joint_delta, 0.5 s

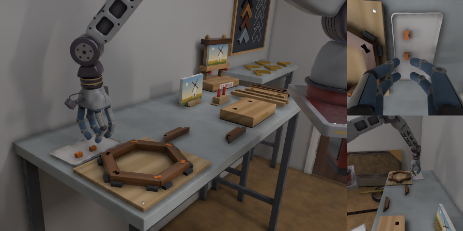R joints -4 63 78 -6 42 35, 839 32 872, -4 -7 -100, 90 -43 -1, 21, tips 18 -18 147, 18 18 146, -18 18 147, -18 -18 147. Torso joints 553. Base. Camera 527 835 1252, 11 -93 -35, -99 -13 5

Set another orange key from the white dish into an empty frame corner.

R499514490493491508501t500500500i500501500m500499500r500501500 B500500500
